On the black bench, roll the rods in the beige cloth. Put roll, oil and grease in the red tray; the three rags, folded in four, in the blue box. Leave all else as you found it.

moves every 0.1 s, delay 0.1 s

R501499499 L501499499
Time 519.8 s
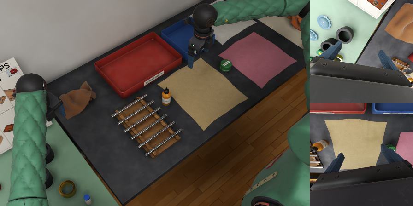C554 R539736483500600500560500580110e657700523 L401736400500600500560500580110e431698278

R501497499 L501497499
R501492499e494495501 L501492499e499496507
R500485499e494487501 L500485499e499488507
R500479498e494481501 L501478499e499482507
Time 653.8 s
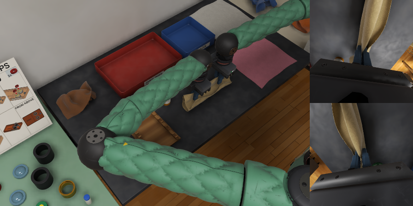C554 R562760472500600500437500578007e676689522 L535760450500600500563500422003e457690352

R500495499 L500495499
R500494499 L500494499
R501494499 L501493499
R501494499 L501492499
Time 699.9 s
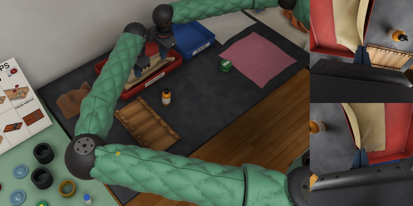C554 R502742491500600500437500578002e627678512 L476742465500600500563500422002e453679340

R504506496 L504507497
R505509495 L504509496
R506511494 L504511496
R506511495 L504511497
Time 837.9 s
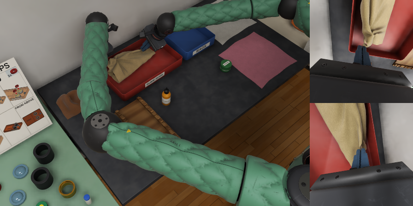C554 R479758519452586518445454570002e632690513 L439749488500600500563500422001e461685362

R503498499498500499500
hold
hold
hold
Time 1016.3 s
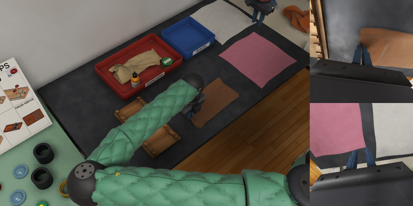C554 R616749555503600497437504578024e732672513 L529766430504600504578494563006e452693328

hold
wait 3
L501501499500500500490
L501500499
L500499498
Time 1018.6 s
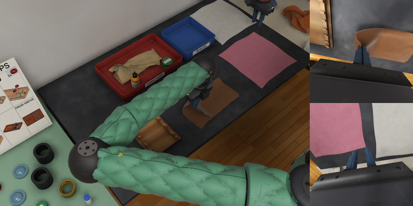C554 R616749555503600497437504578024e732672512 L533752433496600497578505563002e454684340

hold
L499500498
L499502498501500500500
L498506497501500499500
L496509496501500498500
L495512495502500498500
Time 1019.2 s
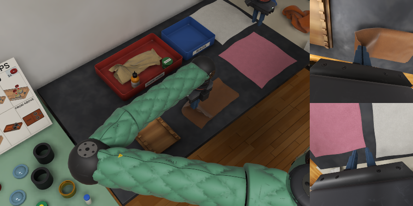C554 R616749555503600497437504578024e732672512 L532753433496600497578504562002e453685338

L495513495502500498500
L496513495502500498500
L497512496502500498500
L497509496502500498500
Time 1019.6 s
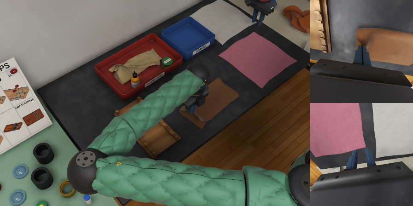C554 R616749555503600497437504578024e732672512 L530760431500600500578500562002e453690332

L497508496
L498507497502500499500
L499505498
L499503498501500499500
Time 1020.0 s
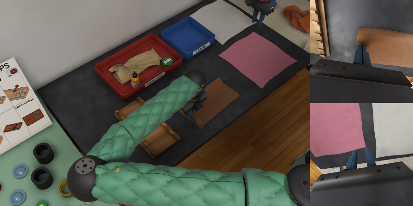C554 R616749555503600497437504578024e732672512 L529764431502600502578497562002e452692330

L500502498
L500500498e500500502
Le500499503
hold
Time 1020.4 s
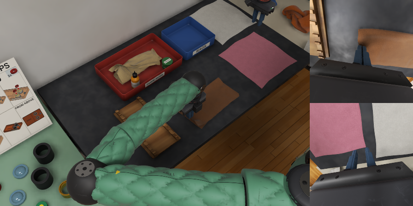C554 R616749555503600497437504578024e732672512 L529765430503600503578496562002e452692329

hold
L501499500500500500540
L502499501500500500540
L503499501500500500540
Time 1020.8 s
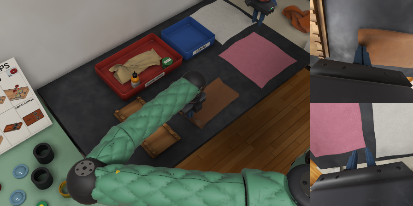C554 R616749555503600497437504578024e732672512 L529765430503600503578496562004e452692329

L503499500500500499523
hold
L500499499
hold
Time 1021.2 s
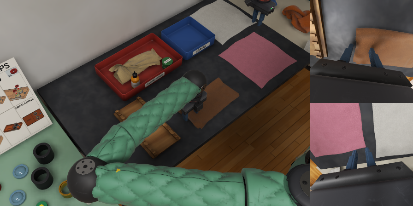C554 R616749555503600497437504578024e732672512 L530765431504600503578495562048e453692330

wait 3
L500500499
L500501499
L500502499
L500503498
L500503498
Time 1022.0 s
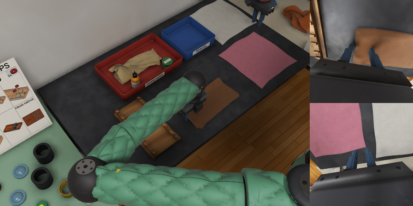C554 R616749555503600497437504578024e732672512 L530766431504600503578495562048e453693330

L500502499
hold
hold
R500498499 L500500499
hold
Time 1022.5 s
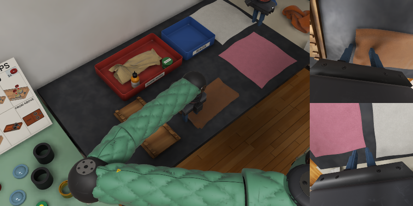C554 R616749555503600497437504578024e732672512 L530767431503600502578496563048e453693330

hold
L501500500501500500497
L502500500
L503500501501500499500
L503500501
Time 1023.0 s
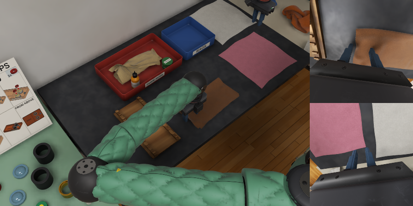C554 R616749555503600497437504578024e732672512 L530767431503600503578496563046e453693331

L503500501501500499497
hold
L502500501502500499497
L503501501
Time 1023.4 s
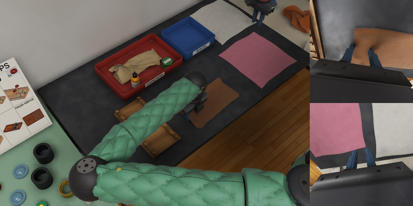C554 R616749555503600497437504578024e732672512 L531767432504600504578495563042e453694331

L503501501501500498497
L503501501501500498500
L503501501502500499497
L504501502
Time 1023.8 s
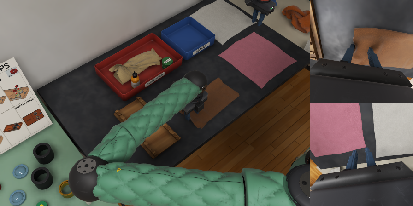C554 R616749555503600497437504578024e732672512 L532767433505600504578494563040e453694331

L504501502501500498497
L503501502
L503501501502500498497
L503501501
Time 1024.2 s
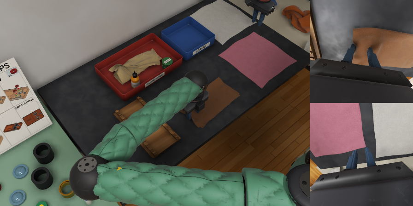C554 R616749555503600497437504578024e732672512 L533767433505600504578493563036e453694332

L503501501502500498497
L504501502
L503501501502500499497
L502501501501500499497
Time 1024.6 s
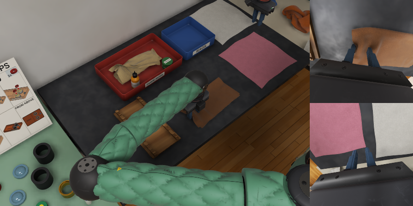C554 R616749555503600497437504578024e732672512 L534767434506600505578492563034e453695333

L501501500501500499497
L501501500501500499497
L501501500501500499497
hold
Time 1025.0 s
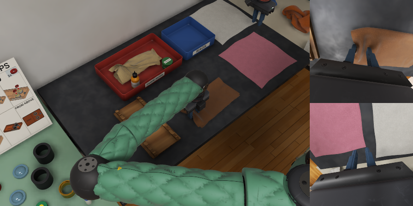C554 R616749555503600497437504578024e732672512 L534767434506600505578492563030e453695333

L501501500502500499497
hold
L501501499501500499497
L501501499501500499490
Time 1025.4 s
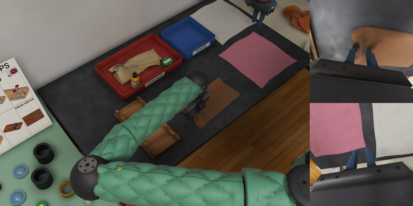C554 R616749555503600497437504578024e732672512 L534767434506600506578491562027e453695333

L501501499501500499490
L501501499501500499490
L501501500500500500491
L500501499500500500495e501500505
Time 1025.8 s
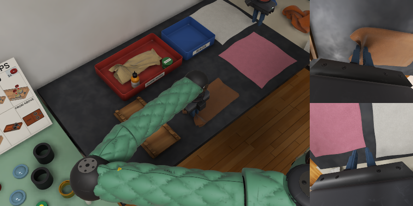C554 R616749555503600497437504578024e732672512 L535767435507600506578490562010e453695332

L500501499500500500495e500498504
L500502499e501501505
hold
hold
L500502499500500500490
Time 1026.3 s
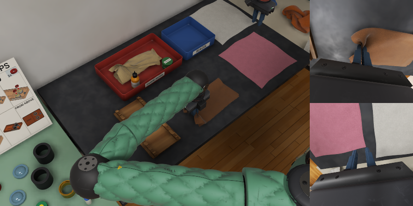C554 R616749555503600497437504578024e732672513 L535766435507600506578491562004e453694333

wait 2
L500500499
L501498500
L502494501500500501500
L503490501499500501500
L504487501499500501500
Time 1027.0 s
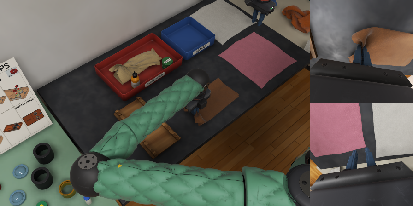C554 R616749555503600496437504578024e732673512 L535765436506600506578491562004e453694334

L504485502499500501500
L504484502499500502500
L504485502498500502500
L505486504498500502500
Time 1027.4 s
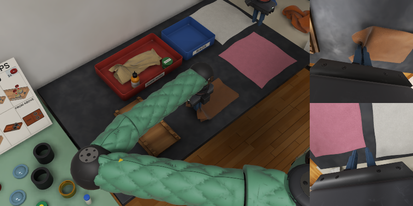C554 R616749555503600497437504578024e732672512 L537758437504600503578495562004e454690339

L506486504498500503500
L506487505498500503500
L507488505498500503500
L508489506497500504500
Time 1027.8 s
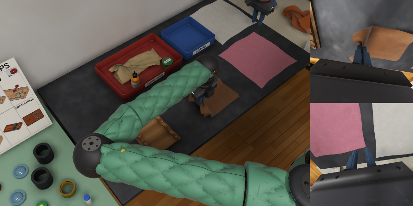C554 R616749555503600496437504578024e732672512 L540754439500600501578499563004e455688345

L508490506497500504500e508492527
L508491507497500504500e508492526
L509491507496500504500e509491528
L508493505496500504500e509493526
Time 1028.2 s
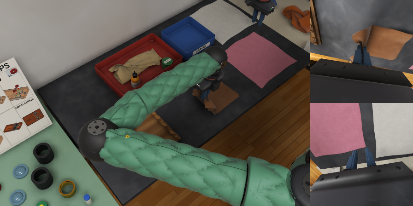C554 R616748555503600497437504578024e732672512 L543750443494600496578507562004e458684355

L507493504497500504500e509497523
L504494503e506500514
L503496501499500502500
L501499499
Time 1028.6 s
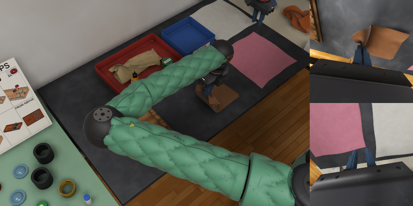C554 R616748555502600497437504578024e732672512 L546747445490599492577513562004e460681363

hold
hold
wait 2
L501499499
L503499500499500501500
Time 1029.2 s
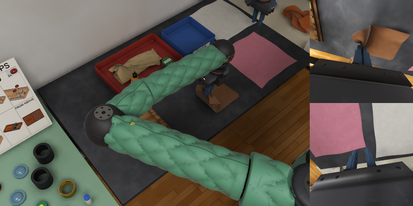C554 R616749555503600497437504578024e732672513 L546748445489599491577514562004e461680364

L505500503498500502500
L506500505498500504500
L508501506497500505500
L509501507496500505500
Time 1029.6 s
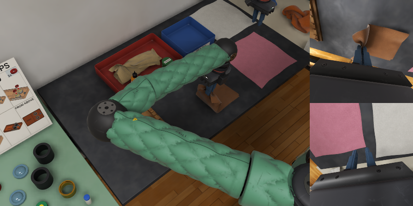C554 R616749555503600497437504578024e732672513 L548748447485598489577518562004e463680369

L509501507496500505500
L509501507496500505500
L510501507496500505500e516498527
Re492501503 L510502508496500505500e516487529
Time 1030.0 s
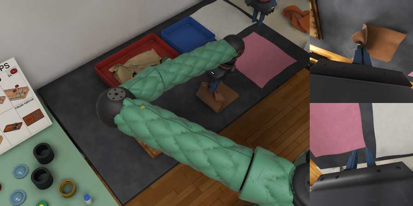C554 R616749555503600496437504578024e732672513 L552749451478596483575528560004e469679379

L509503507496500505500e519478529
L509504506496500505500e520487528
L509502507497500505500e517494524
Re492503503 L508506506496500505500e521491527
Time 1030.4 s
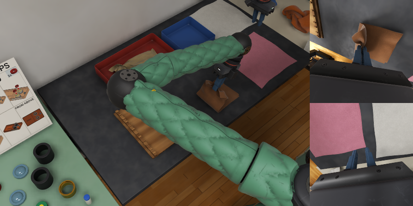C554 R616749555502600496437504578024e732670513 L557751455470592476572539558004e478671393

L507506506496500505500e524484528
L508507506496500505500e523489526
L509505507497500505500e523488525
L508507505496500505500e525485525
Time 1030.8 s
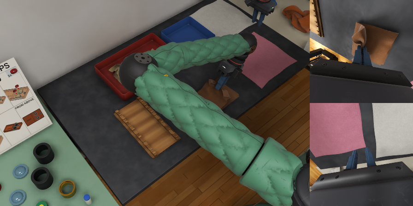C554 R616749555503600497437504578024e732671513 L560754458464588471569547555004e485665401

L508507505496500505500e525491524
L508507505497500505500
L507508505497500504500
L506508505497500504500
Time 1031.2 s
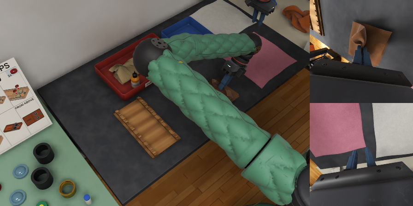C554 R616749555503600496437504578024e732672513 L564758461457584466565555553004e494661410

L506509504497500504500e518506517
L505507503498500503500e519499516
L504503502499500502500e517494513
L502502500499500501500e514493510
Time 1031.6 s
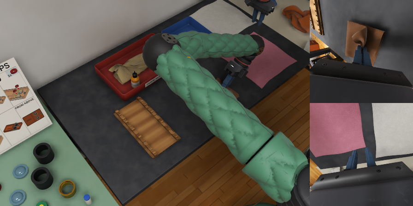C554 R616749555503600497437504578024e732671513 L566762463453580462562560550004e501661416

hold
hold
L500499499
L500499499
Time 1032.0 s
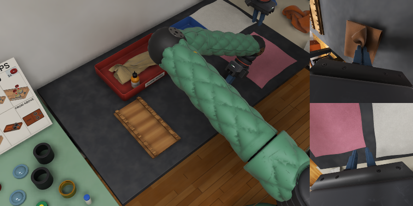C554 R616749555503600497437504578024e732672513 L566763464452579462561561550004e504658418

hold
L500498499500500500516
L501497499
L501496499
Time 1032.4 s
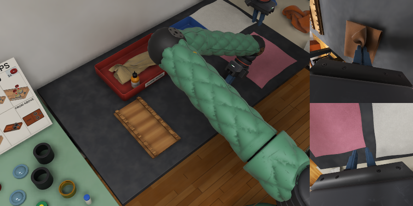C554 R616749555503600497437504578024e732672513 L567763464452579461561561550004e504659418

L501496499
L501496500
L503497501
L503497501
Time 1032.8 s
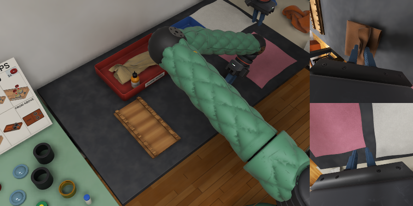C554 R616749555503600497437504578024e732672513 L567762464452579461561561550020e504658418

L502498500
hold
hold
hold
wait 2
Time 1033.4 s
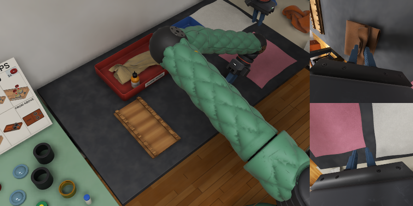C554 R616749555503600497437504578024e732672513 L568761465452579461561562550020e505658419

L501499499
L502498500
L503497502
L505497503
L507497504
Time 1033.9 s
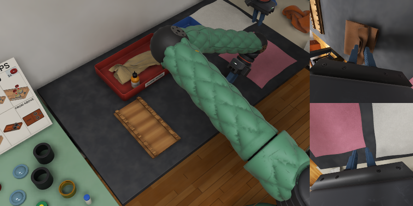C554 R616749555503600497437504578024e732672513 L569761466452579461561562550020e506658419

L507496505
L507494504501500499500
L507493503502500498500
L506491503503500497500
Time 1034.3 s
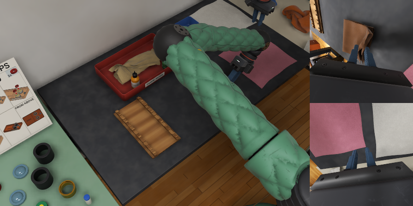C554 R616749555503600496437504578024e732672513 L572760468453580462562561550020e508658421

L505491503503500497500
L504491502503500496500
L504490502503500496500
L503490502503500496500
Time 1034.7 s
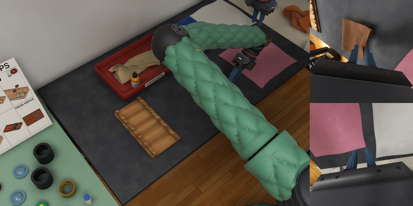C554 R616749555503600497437504578024e732671513 L574756470457584466565555553020e506657420

L503492501503500497500
L502494500502500498500
L502496500501500499500e502502502
L501498499501500499500e504500503
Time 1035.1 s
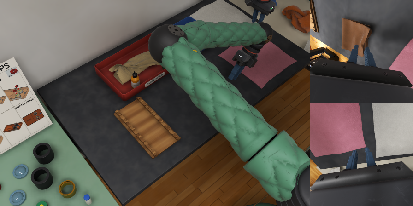C554 R616749555503600497437504578024e732672513 L576753471461586469567550554020e504656418

Le503503503
hold
hold
L498498498501500499522
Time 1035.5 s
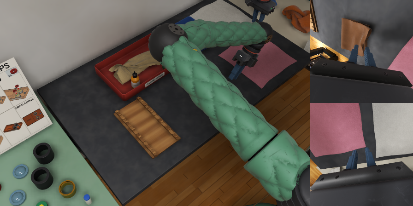C554 R616749555503600497437504578024e732671513 L576753471461587469567550555020e504655418

L496498496502500498500
L493498492503500496500
L490497490505500494500
L487496488507500492500
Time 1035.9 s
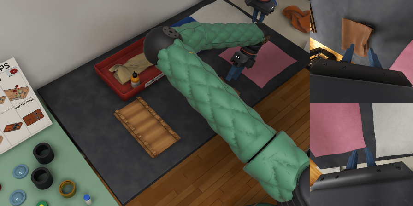C554 R616749555503600496437504578024e732671513 L574753469465589472570545556042e500655415

L486496486507500491500
L485497486508500490500
L486498486508500490500
L485500486507500491500e472509469
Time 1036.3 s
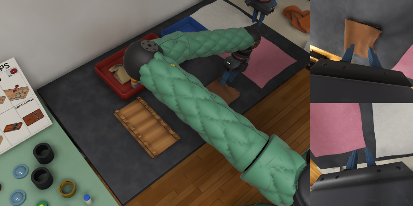C554 R616749555503600497437504578024e732671513 L567752464478596483575528560042e487656402

L486502487507500492500e476510471
L487505487507500492500e476514470
L486507487506500492500e476518469
L485507487506500492500e478518469
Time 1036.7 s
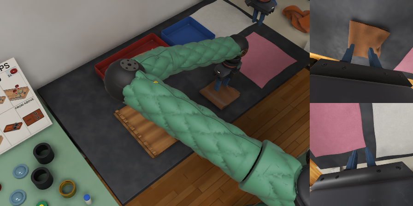C554 R616749555503600497437504578024e732672513 L561754458491599493577512562042e475660387

L486508487506500492500e481517470
L488507488506500493500
L490505490505500494500
L493503493503500496500
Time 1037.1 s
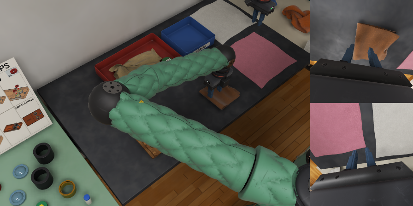C554 R616749555503600497437504578024e732671513 L555758453503600503578496563042e464667370

L496502495502500497500
hold
hold
hold
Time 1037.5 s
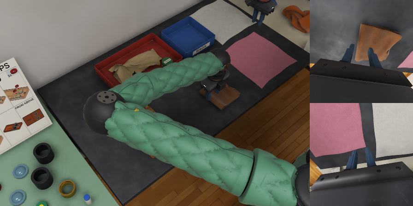C554 R616749555503600496437504578024e732671513 L554759452505600504578493562042e462668367

hold
L500500498
L500502499
L500505499
L501507500
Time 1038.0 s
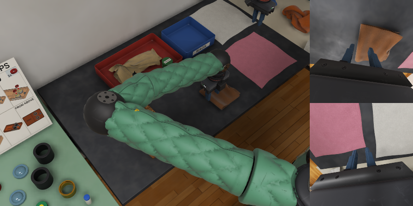C554 R616749555503600497437504578024e732671513 L554760452505600504578493563042e462669367

L502508500
L501508499
L501507499
L501506499
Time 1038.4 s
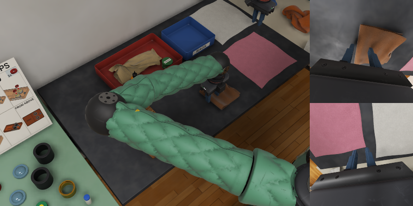C554 R616749555503600497437504578024e732671513 L554764453505600504578493563042e463671368

L500505499
L500503499
L500501499
L500501498
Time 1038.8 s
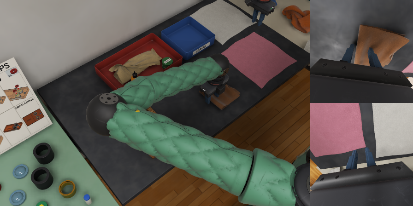C554 R616749555503600497437504578024e732671513 L554766453505600504578493562042e463673368

hold
hold
hold
L501499500500500500493
L502499501
